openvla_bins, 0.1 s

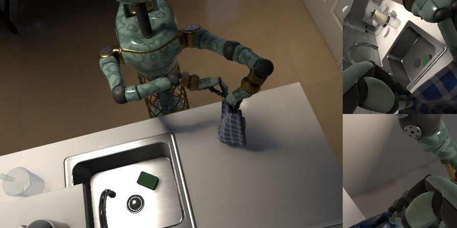R 202 -80 1124, 66 56 50, 74 -39 -54, 0, tips 11 32 105, 18 41 105, 4 43 106. L 226 -15 1042, 19 58 79, 93 -36 4, 0, tips 15 -33 105, 18 -44 106, 4 -38 104. Camera 2182, -11 -41 -91

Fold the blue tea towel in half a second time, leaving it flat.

121 132 129 119 119 137 0 128 128 128 128 128 128 128 128 128 119 130 126 132 128 129 2 128 128 128 128 128 128 128 128 128
